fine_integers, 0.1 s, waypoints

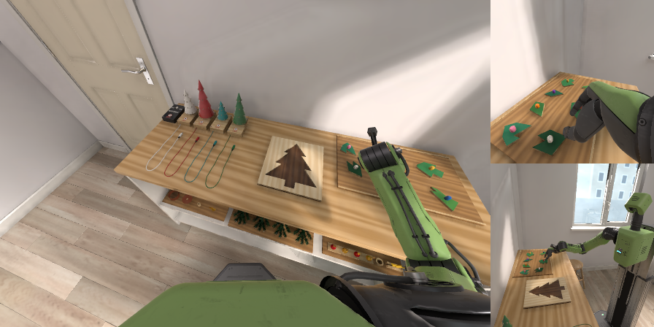R 482 -487 129, 51 -16 -84, -21 -98 6, 14, tips 15 26 124, 15 67 125, 6 43 74, -10 40 67. Base. Head -1 53. Camera 125 -1 609, 61 -1 -80, -2 -100 0
48164,-48726,12876,28950,-2797,8328,1425,1496,2612,12442,1527,6747,12545,611,4328,7440,-1010,4019,6654,0,0,0,-151,9198

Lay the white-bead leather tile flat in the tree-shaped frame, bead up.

48166,-48655,10657,28911,-2797,8329,1431,1476,2587,12446,1499,6786,12548,604,4322,7442,-1012,4019,6663,-6,0,-3,-151,9198
